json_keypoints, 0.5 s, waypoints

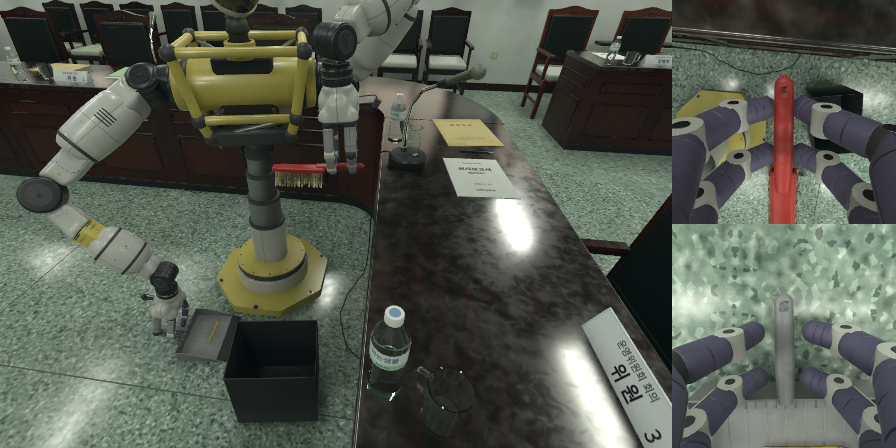R 355 -433 57, -3 -17 -99, -99 16 0, 40, tips 29 -33 234, 29 32 234, -29 32 234, -29 -31 234. L 460 309 882, 1 8 -100, 98 -18 0, 15, tips 30 20 234, 29 -21 234, -29 -21 234, -29 20 234. Camera 1411 183 1359, -80 9 -59, 11 99 1
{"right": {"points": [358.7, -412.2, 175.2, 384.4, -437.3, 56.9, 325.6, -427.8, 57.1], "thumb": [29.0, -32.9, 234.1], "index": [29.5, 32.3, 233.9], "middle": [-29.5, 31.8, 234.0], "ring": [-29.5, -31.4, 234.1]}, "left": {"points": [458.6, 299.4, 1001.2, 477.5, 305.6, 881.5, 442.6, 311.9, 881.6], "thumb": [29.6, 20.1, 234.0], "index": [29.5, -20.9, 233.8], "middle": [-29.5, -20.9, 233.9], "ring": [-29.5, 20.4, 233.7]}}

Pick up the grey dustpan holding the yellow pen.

{"right": {"points": [358.9, -412.0, 171.9, 385.3, -436.9, 53.7, 326.4, -427.4, 53.6], "thumb": [29.0, -31.4, 234.7], "index": [29.5, 31.3, 234.5], "middle": [-29.5, 31.3, 234.7], "ring": [-29.5, -31.0, 234.7]}, "left": {"points": [458.7, 300.2, 1001.9, 470.0, 306.8, 882.1, 449.8, 310.5, 882.2], "thumb": [29.5, 0.9, 225.3], "index": [29.5, 6.0, 221.9], "middle": [-29.5, 5.9, 222.0], "ring": [-29.5, -6.0, 221.9]}}
